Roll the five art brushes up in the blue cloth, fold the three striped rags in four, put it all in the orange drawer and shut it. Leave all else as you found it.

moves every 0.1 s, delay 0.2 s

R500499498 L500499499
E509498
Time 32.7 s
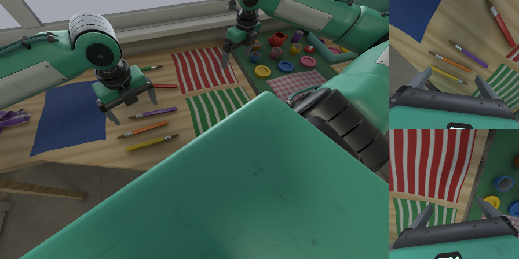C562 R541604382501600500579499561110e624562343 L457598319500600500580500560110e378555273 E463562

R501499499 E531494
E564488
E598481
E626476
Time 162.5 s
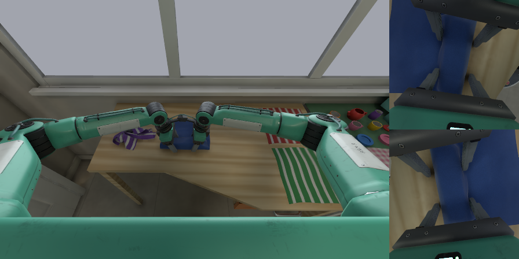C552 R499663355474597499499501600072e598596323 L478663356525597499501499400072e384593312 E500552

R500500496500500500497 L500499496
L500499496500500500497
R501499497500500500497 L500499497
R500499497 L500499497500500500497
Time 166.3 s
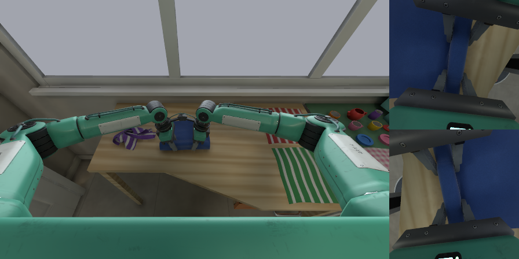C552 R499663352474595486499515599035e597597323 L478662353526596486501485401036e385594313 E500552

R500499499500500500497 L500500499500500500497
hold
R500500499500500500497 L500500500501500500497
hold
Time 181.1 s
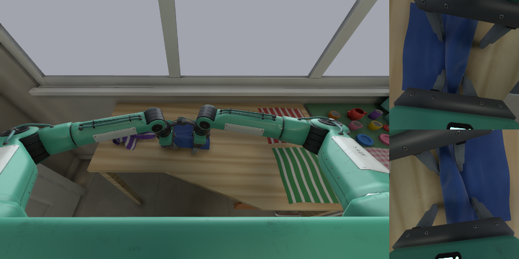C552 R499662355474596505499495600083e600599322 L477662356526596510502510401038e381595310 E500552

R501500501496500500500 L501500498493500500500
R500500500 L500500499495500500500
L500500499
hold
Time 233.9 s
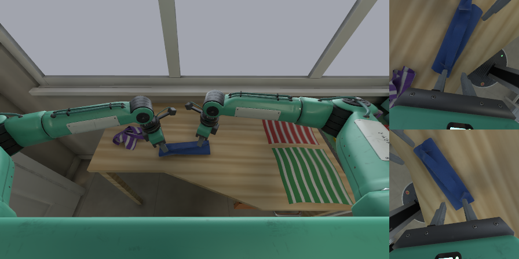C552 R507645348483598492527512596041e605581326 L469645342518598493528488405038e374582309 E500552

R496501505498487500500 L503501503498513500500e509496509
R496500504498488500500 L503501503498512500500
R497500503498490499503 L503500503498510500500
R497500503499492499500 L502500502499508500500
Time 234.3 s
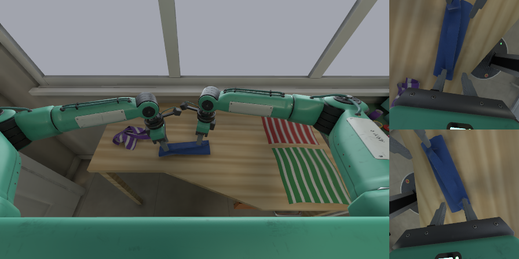C552 R505646350485598486509516598042e601581328 L470645344516598486510485402038e377581313 E500552

R498500502499493500500 L502500501499506500503
R499500501499495500500 L502500500499504500500
L501499500500503500500
R500499500500499500500 L500499500
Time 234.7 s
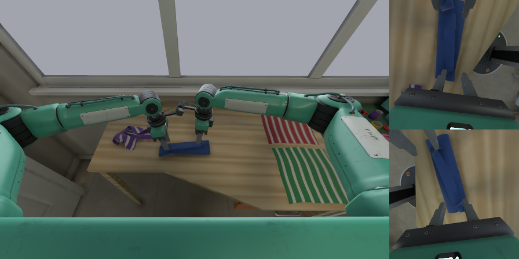C552 R504646351487598483500517598044e598581329 L471646344515597483502483402041e379581314 E500552

hold
hold
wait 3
L500502500500500501500
L500506501501500502500
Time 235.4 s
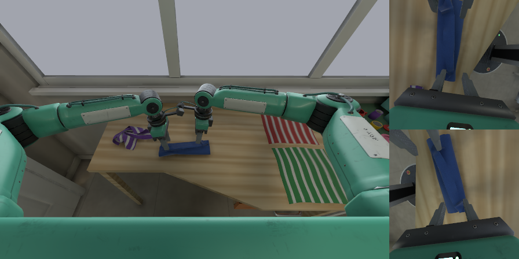C552 R504646352487598483499517599044e598581329 L471646344515598484501483401041e379581314 E500552

L500509501501501502500
L500511501502501502500
L500511501502500502500
L501511502502500502500
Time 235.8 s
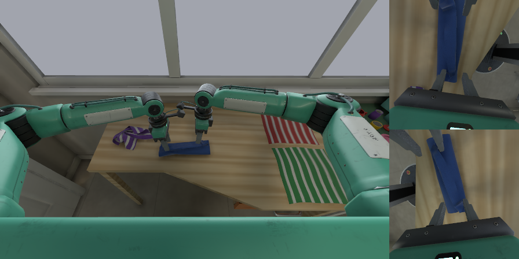C552 R504646352487598483499517599044e598581329 L470650345512598485501485401041e381582315 E500552

L501508502501500502500
L500506501
L500502500501500501500
L500500499
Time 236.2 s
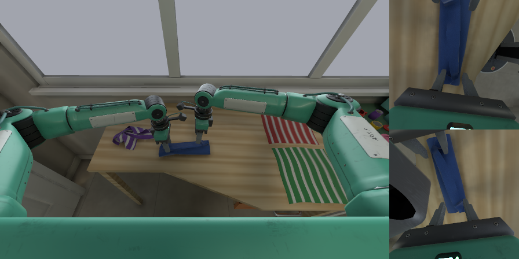C553 R504646352487598483499517599044e598581329 L470653346510599486502486401041e382584315 E500552

hold
hold
L500499498501500500494
L500499498502500500488
L500499497503500500500
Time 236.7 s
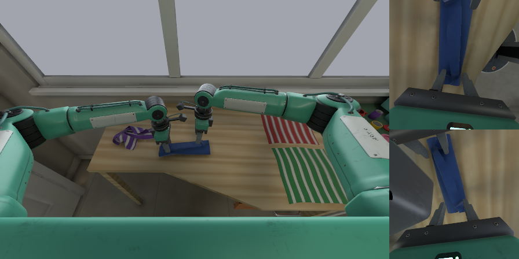C552 R504646352487598483499517599044e598581329 L471653346509599487502487401041e382584315 E500552

L501500497503500500494
L501500497503500500500
L500499498503500500494
L500499498502500500500
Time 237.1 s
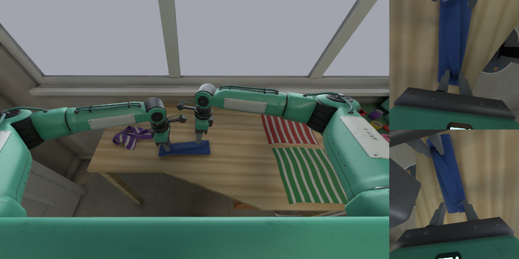C552 R504646352487598483499517599044e598581329 L471654345509599492501491400023e381584315 E500552

L500499497502500500495
L501499497503500500500
L501499497503500500496
L500500497503500500500
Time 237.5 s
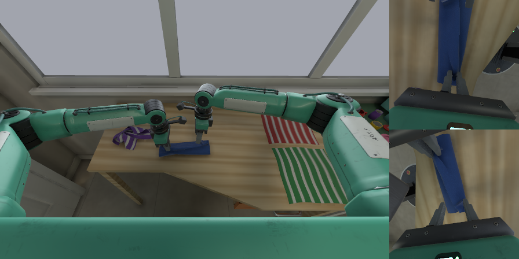C552 R504646352487598483499517599044e598581329 L471653345509599495502495400012e380584314 E500552

L500500498503500500500
L500499497503500500500
L500499498503500500500
L500499498
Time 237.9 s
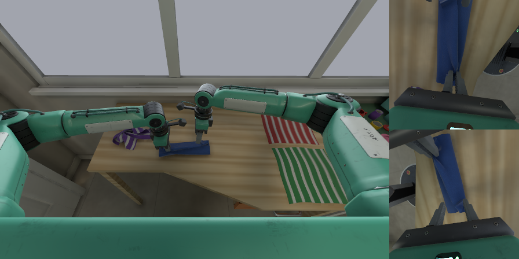C552 R504646352487598483499517599044e598581329 L471654344509600499501499400008e380584313 E500552

hold
hold
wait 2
L501499499503500501500
L501499498506500501500
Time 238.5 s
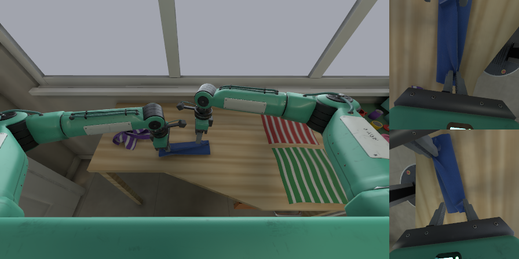C552 R504646352487598483499517599044e598581329 L470654344509600501501500400008e379584313 E500552

L501499497510500500500
L500499496512500500500
L500500496515500500500
L500500497517500500500
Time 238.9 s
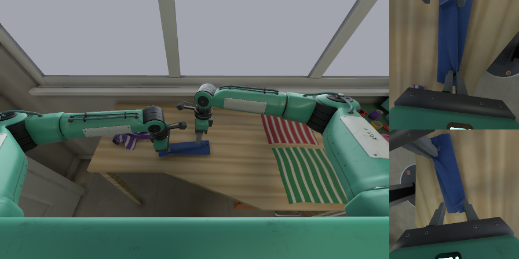C552 R504646352487598483499517598044e598581329 L471654343509599511502511401008e378584312 E500552

L500500496518500500500e495505494
L500499496519500500500e497505495
L500499496520500500500e498509494
L500499496520500501500e499514493
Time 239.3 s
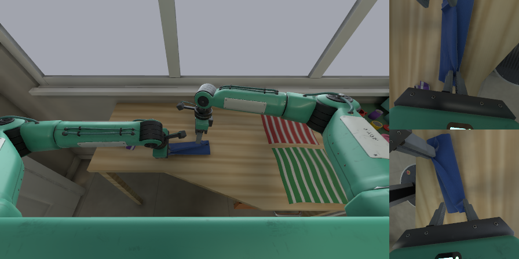C552 R504646352487598483499517599044e598581329 L470654342508594534501534406008e376586309 E500552

L500500496519500501500
L501499496518500500500
L501499496517500500500
L500499497516500500500
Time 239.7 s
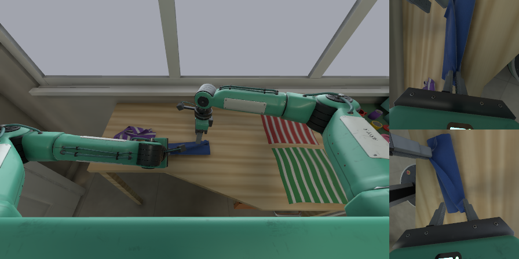C552 R504647352487598483499517599044e598581329 L470654341508579561501561421008e376593306 E500552

L500499497514500500500
L500499497512500500500
L501499497508500500500
L501499499505500500500
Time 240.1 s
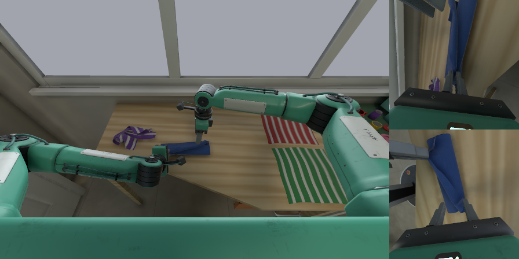C552 R504647352487598483499517599044e598581329 L470654340508565575501576435008e376599303 E500552

hold
L500500499501500501500
L500499499
hold
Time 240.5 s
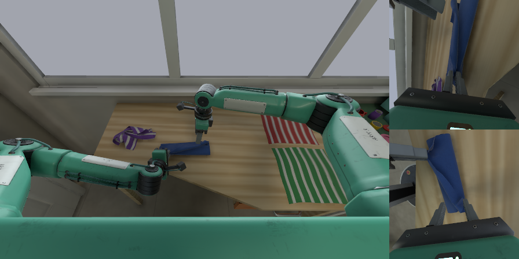C552 R504647352487598483499517599044e598581329 L470654339508562578501578438008e376600303 E500552

R499500499
R495500497501500502500
R489499494502501505500
R484499492503501507500
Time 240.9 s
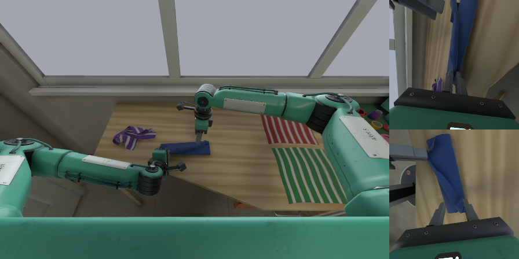C552 R503647351486598483499517599044e597582329 L470654339507562578500579438008e377600303 E500552

R480500491503501508500e498506499
R477500490503501509500
R477500490503501509500
R478500490503501509500
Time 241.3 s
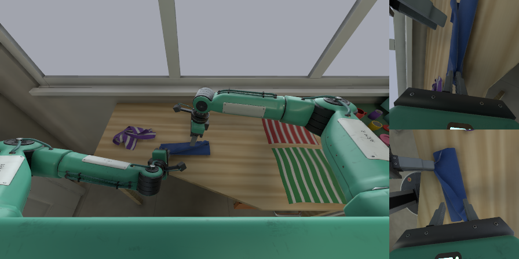C552 R495647348475596487499513599044e597584329 L470654339507562578500579438008e377600303 E500552

R480500491503501508500
R485499493502500506500
R489499494501500504500
R494501496501500502500
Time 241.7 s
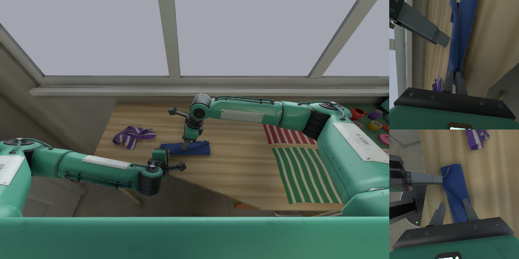C552 R487647345465593491499509600044e596588328 L470654339507562578500579438008e377600303 E500552

R497504497
R499507498
R499509499
R499511499
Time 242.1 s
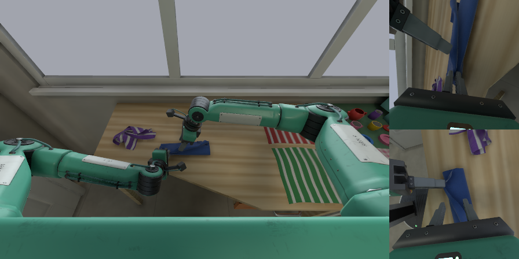C552 R485649344463593492499509600044e595590327 L470654339507562578500579438008e377600303 E500552

R500511499
R500509498
R500505499
R500502499
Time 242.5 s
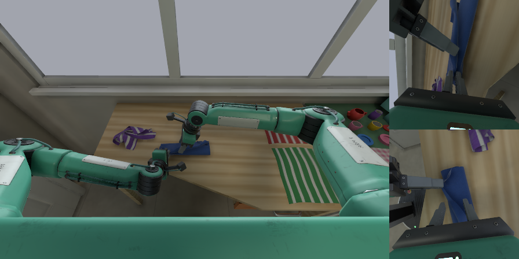C552 R485653344463593492499509600044e595592327 L470654339507562578500579438008e377600303 E500552

hold
hold
R500500499500500498500
R500500499500500496500
R499501499500500495500
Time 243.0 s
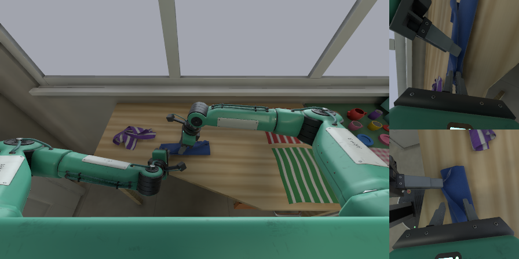C552 R485654344463593492499509600044e594593327 L470654339507562578500579438008e377600303 E500552

R499501499501500495497
R500501498502500497500
R502500497503500498496
R502501495505500499500e501495502
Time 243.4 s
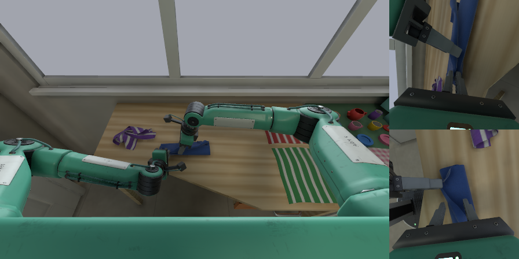C552 R484655344470595492500508600041e591591328 L470654339507562578500579438008e377600303 E500552

R502500494508500499500e502494502
R502500493510499499500e503497500
R503500493511499499495
R503500493512500499500
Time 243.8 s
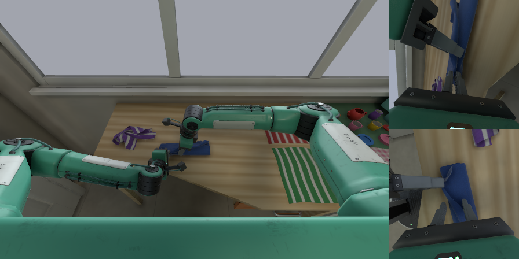C552 R485655342471596501500499600040e592589329 L470654339507562578500579438008e377600303 E500552

R503500493512500499500
R503500493511500499500
R503500494509500499495
R502500495507500500500
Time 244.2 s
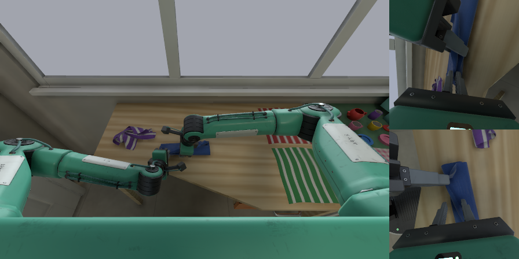C552 R486655339472595516499483598035e592590328 L470654340507562578500579438008e377600303 E500552

R501500497505500500500
hold
R500499499
hold
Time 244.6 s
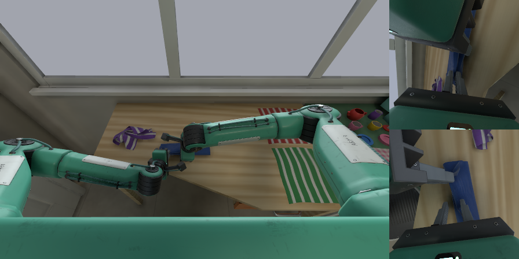C552 R486656338473593525499474596030e593591328 L470654340507562578500579438008e377600303 E500552

hold
R502500498502500499500
R503500497504501497500
R503501495505501496500
R504501495506502495500
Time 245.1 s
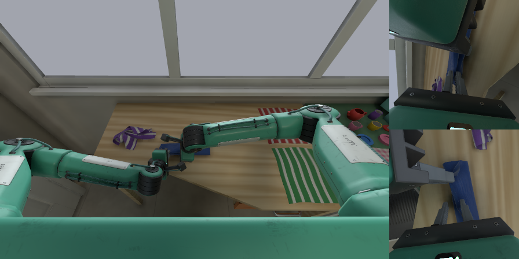C552 R487656338474593527499472596030e592591328 L470654340507562578500579438008e377600303 E500552

R505502496507502495500
R506501497506502495500
R506500497505501496500
R506500499504501497497
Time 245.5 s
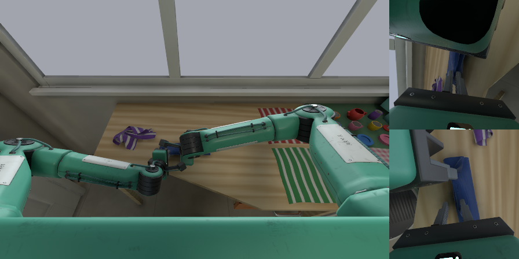C552 R488657336481592535500464593030e589591329 L470654340507562578500579438008e377600303 E500552

R507501499504501497500
R508500499504501497500
R508500498503501498500
R508500499503501498500
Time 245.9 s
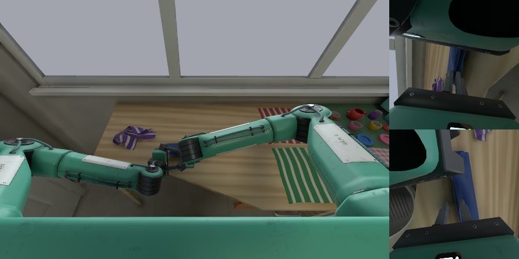C552 R491657336487590541499458591027e588591329 L470654340507562578500579438008e377600303 E500552

R509500499503501498500
R509500499503501498500
R509500499502501498500
R509500499502501498500
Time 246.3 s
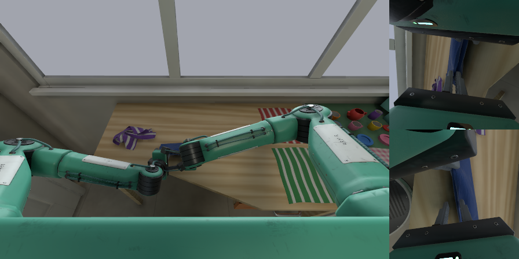C552 R494658336489589545499455589027e589591329 L470654340507562578500579438008e377600303 E500552

R509499500502501499500e504496501
R510499500502501499500 Le499498502
R511500500502501499500
R512500500502501498500
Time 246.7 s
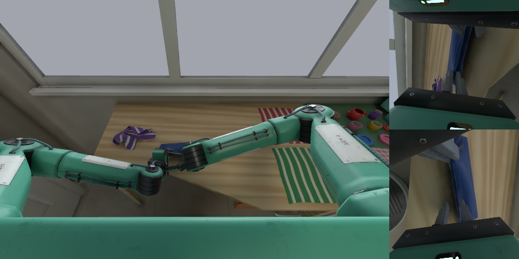C552 R498657336492587548499452588027e591590329 L470654340507562578500579438008e377600303 E500552

R512500500
R510499500501500499500
R508500500
R506500500
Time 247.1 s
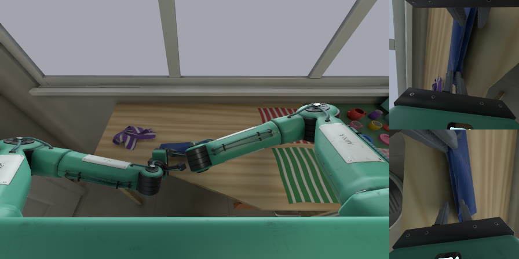C552 R503658336494587550499450587027e594589328 L470654340507562578500579438008e377600303 E500552

hold
hold
hold
R504499499 L500500498500500500503
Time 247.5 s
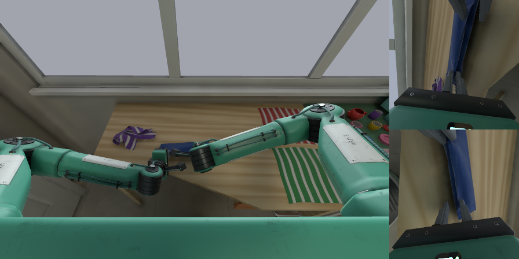C552 R504658337494587550499450587027e595589328 L470654340507562578500579438008e377600303 E500552

R508499499 L501501497499500500506
R512499499 L501502496498500500500
R514499499 L501502496497500500500
R516499500 L501503495496500500500
